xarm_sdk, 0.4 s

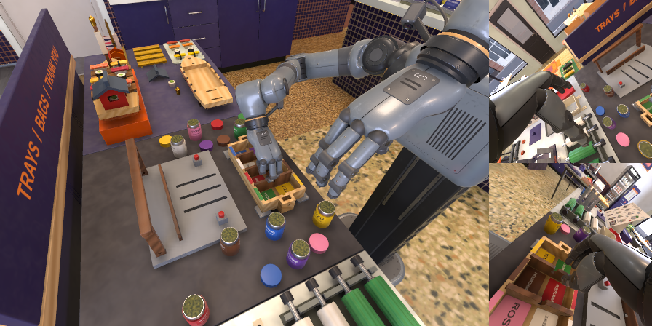R 459 -169 90, 0 3 -100, 7 100 3, 23, tips 16 27 123, 25 66 124, 6 67 124, -13 42 61. L 483 72 375, 0 0 -100, -100 0 0, 96, tips 17 13 122, 29 -106 123, 6 -107 125, -18 -107 121. Base. Camera 726 222 620, -30 -62 -73, -91 43 1
right.set_servo_cartesian([458.7, -169.0, 89.7, 178.4, -0.3, 175.8])
right.set_gripper_position(201)
right.move_thumb(16.4, 27.4, 123.3)
right.move_index(25.3, 66.1, 124.3)
right.move_middle(5.6, 67.0, 124.4)
right.move_ring(-13.4, 41.9, 60.7)
left.set_servo_cartesian([483.0, 71.9, 375.5, 180.0, 0.0, -90.0])
left.set_gripper_position(850)
left.move_thumb(16.9, 12.7, 122.0)
left.move_index(29.1, -106.0, 123.5)
left.move_middle(5.6, -106.9, 124.6)
left.move_ring(-18.0, -107.0, 121.0)
base.move(0.0, 0.0, 0.0)

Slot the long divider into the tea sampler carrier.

right.set_servo_cartesian([504.0, -184.6, 97.7, 177.1, 0.8, 159.7])
right.set_gripper_position(250)
right.move_thumb(16.4, 23.6, 123.2)
right.move_index(25.5, 69.0, 124.3)
right.move_middle(5.6, 69.7, 124.4)
right.move_ring(-13.3, 40.5, 66.6)
left.set_servo_cartesian([483.1, 71.6, 375.3, 180.0, 0.0, -90.0])
